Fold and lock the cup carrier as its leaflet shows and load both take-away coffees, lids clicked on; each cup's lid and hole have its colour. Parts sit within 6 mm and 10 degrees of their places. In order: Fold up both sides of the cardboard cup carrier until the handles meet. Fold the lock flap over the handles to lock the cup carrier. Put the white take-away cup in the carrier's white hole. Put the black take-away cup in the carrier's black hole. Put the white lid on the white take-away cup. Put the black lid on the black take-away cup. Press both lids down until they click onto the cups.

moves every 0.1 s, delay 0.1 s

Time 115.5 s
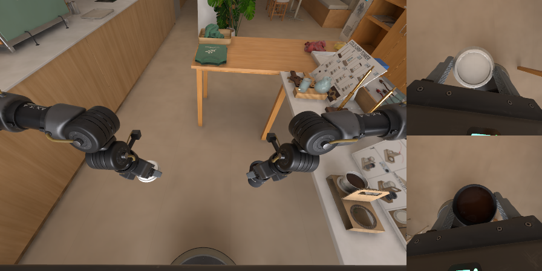C550 R550644325485593532591500542079e619560311 L450639324515593532590500457084e383555314 E500550

B517498426
B515498429
B514498434
B513499439
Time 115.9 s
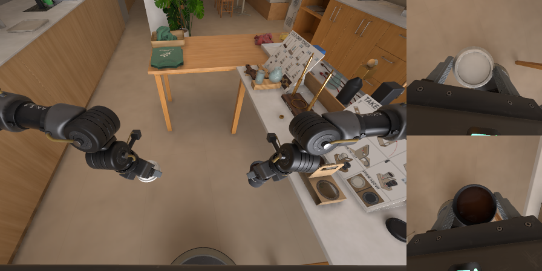C551 R550644325485593532591500542079e621560309 L450639324515593532590500457084e385555318 E500550

B512499447
R499499500 B510499455
B508499462
B505499472
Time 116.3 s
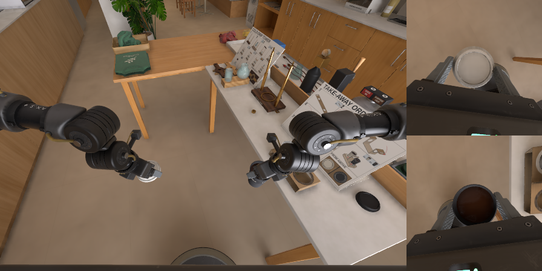C550 R550644325485593532591500542079e619560310 L449639324515593532590500457084e384555316 E500550

R499498499 L498500499 B503499482
L498499498 B501499491
R498498499
L499500499
